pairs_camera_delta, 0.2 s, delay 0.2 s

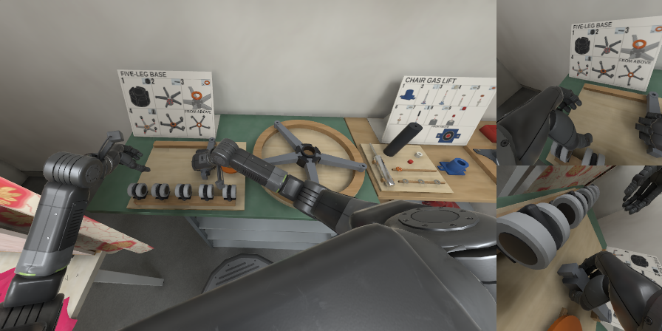R -178 10 750, -1 19 98, -100 0 -1, 27, tips 17 26 124, 21 69 126, 4 68 126, -13 66 122, -28 62 109. L -364 -12 599, 34 28 90, 64 63 -44, 60, tips 15 -9 124, 21 -85 126, 4 -84 125, -12 -85 122, -28 -87 109. Base. Head -20 54. Camera 649, 0 -58 -81

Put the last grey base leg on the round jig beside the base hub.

R: position x=+2 y=-41 z=-56 rotation rx=-0.1 ry=+0.0 rz=+0.1 grip=-15 thumb thumb_x=+3 thumb_y=+43 thumb_z=-21 index index_x=-1 index_y=-27 index_z=-10 middle middle_x=+1 middle_y=-14 middle_z=-5 ring ring_x=+1 ring_y=-6 ring_z=-2 little little_x=+0 little_y=+0 little_z=+0 | L: position x=+0 y=+0 z=+0 grip=+1 thumb thumb_x=+0 thumb_y=+0 thumb_z=+0 index index_x=+0 index_y=-1 index_z=+0 middle middle_x=+0 middle_y=+0 middle_z=+0 ring ring_x=+0 ring_y=+0 ring_z=+0 | base forward=+0 left=+0 turn_left=+0.0
